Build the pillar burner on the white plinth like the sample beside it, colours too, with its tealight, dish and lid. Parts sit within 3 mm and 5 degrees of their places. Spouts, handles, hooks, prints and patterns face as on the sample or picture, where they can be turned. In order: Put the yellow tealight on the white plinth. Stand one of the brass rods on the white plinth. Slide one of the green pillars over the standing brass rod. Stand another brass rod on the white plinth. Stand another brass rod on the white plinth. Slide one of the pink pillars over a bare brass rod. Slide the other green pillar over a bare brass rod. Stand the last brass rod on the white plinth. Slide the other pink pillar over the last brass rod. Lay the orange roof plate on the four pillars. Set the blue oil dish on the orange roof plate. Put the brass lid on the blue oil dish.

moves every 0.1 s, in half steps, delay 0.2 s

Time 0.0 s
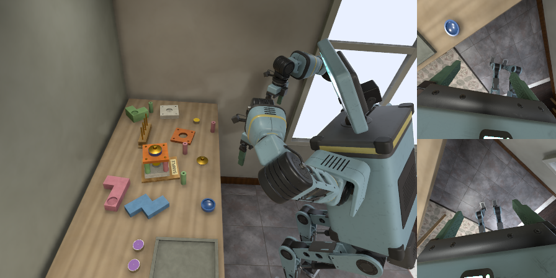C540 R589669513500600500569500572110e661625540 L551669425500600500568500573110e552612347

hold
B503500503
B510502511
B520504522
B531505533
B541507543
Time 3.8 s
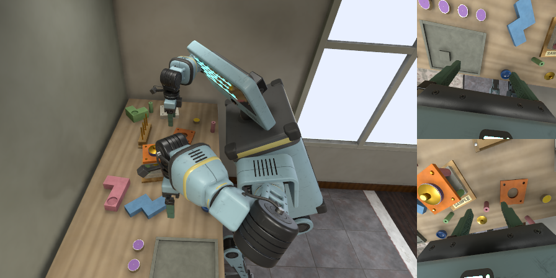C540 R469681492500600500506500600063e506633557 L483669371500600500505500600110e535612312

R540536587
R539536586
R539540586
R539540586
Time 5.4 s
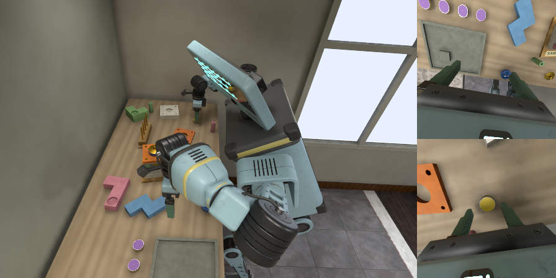C540 R497717552500600500506500600063e567660587 L483669371500600500505500600110e535612312

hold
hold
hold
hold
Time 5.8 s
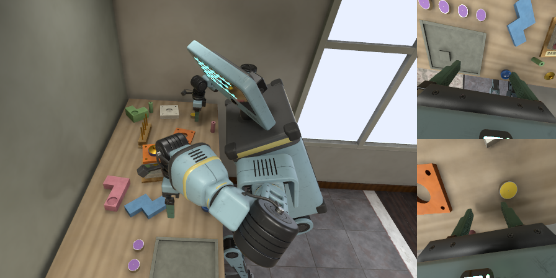C540 R497717552500600500506500600063e567660587 L483669371500600500505500600110e535612312

hold
R493496517
R486490539
R481486559
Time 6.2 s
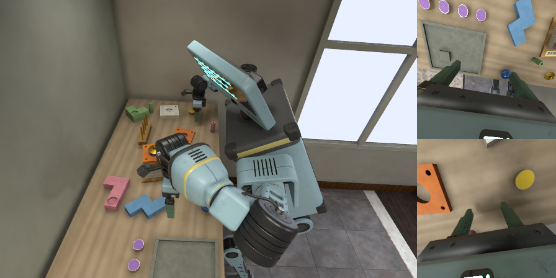C540 R497717552500600500506500600063e567660587 L483669371500600500505500600110e535612312

R476486571
R475490574
R475498566
R483510547
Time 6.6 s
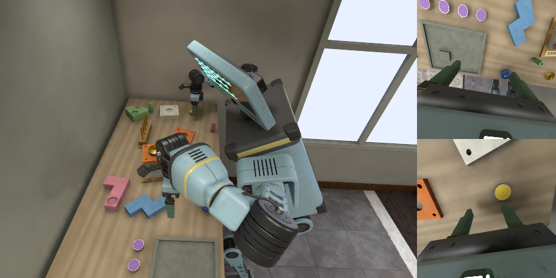C540 R493714566500600500506500600063e567660587 L483669371500600500505500600110e535612312

R491520527
R496518513
hold
hold
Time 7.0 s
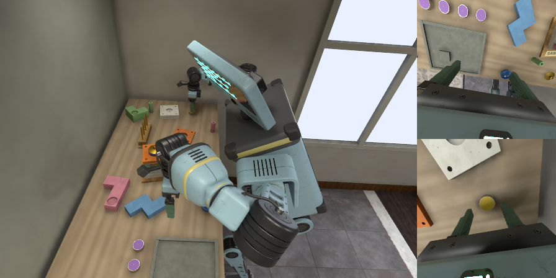C540 R490717575500600500506500600063e566660587 L483669371500600500505500600110e535612312

hold
R497516499
R496530500
R497532499
R498524501
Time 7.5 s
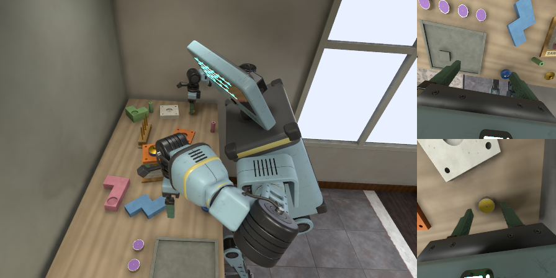C540 R489720575500600500506500600063e566660587 L483669371500600500505500600110e535612312

R500514500
hold
hold
R500500500500500500471
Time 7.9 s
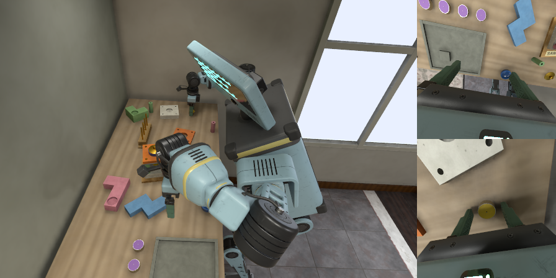C540 R489724575500600500506500600063e565660587 L483669371500600500505500600110e535612312

hold
hold
hold
R500496500
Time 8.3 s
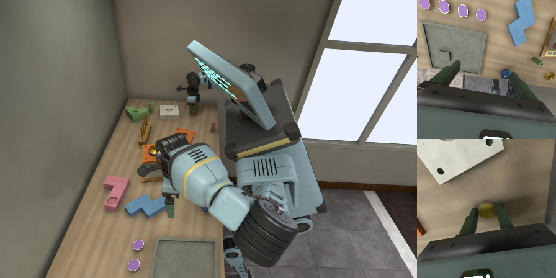C540 R489724575500600500506500600037e565660587 L483669371500600500505500600110e535612312

R498478501
R496456500500500500495
R483438497
R464432496
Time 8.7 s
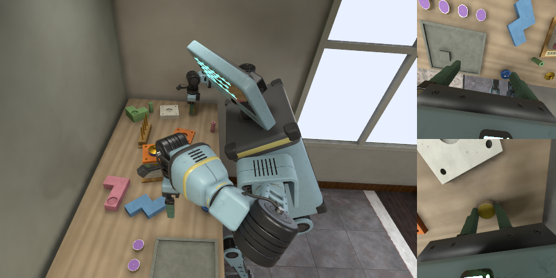C540 R489721575500600500506500600037e565660587 L483669371500600500505500600110e535612312

R436442494
R415462492
R400482488
R397500487e401484478
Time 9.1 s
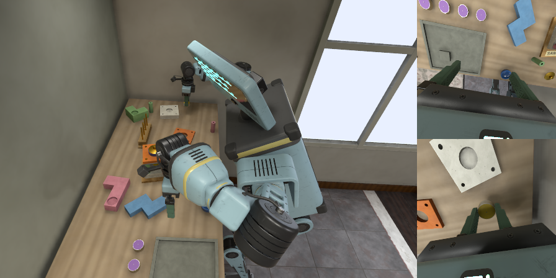C540 R479708574500600500506500600036e557658586 L484669371500600500505500600110e535612312

R412518491e418490477
R432528494e440496479
R460536496
R483532497
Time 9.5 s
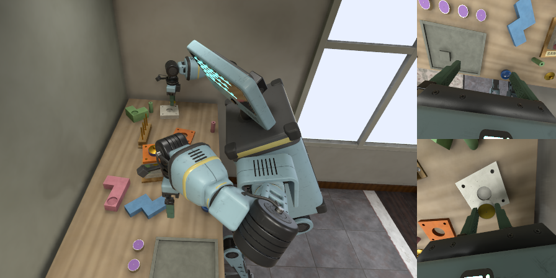C540 R459709572500600500506500600036e537655582 L483669371500600500505500600110e535612312

R496522502
hold
hold
hold
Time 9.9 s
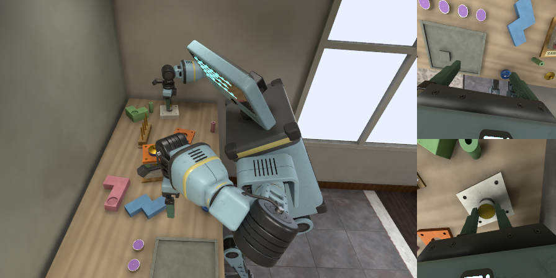C540 R455714571500600500506500600036e532656580 L483669371500600500505500600110e535612312

R502502499
R500506500
R501510502
R501512502
R501510502
R500510500
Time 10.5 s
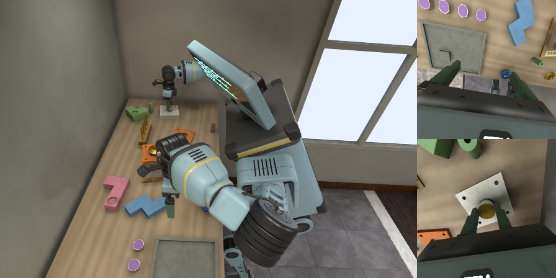C540 R455716572500600500506500600036e532657580 L483669371500600500505500600110e535612312

R500510500
R500512500
R500512500
R500512500
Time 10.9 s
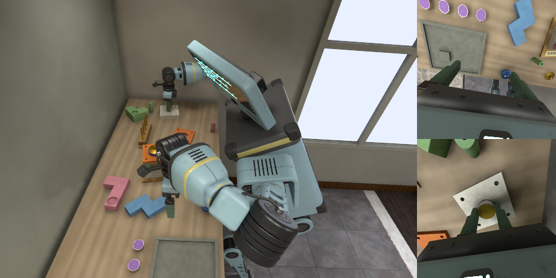C540 R455718572500600500506500600036e532657580 L483669371500600500505500600110e535612312

R500508500
R500500500
hold
hold
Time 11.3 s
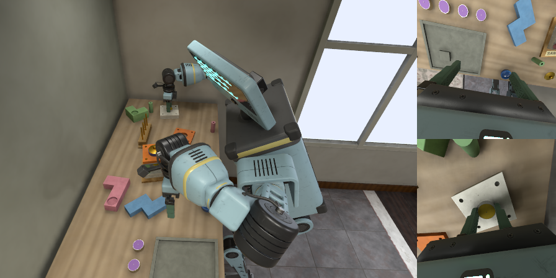C540 R455720572500600500506500600036e532658580 L483669371500600500505500600110e535612312

hold
hold
hold
R500500500500500500515
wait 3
R500498500
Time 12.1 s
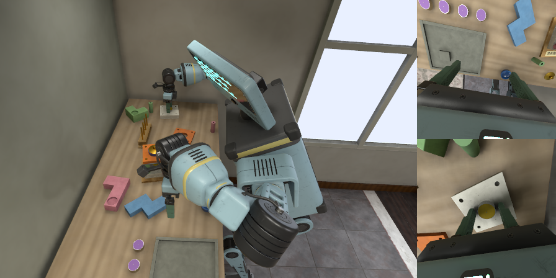C540 R455720572500600500506500600051e532658580 L483669371500600500505500600110e535612312

R499478498500504500500
R497456495500508500500
R488440477500516500500
R475432456500526500500
R462434439500532500500
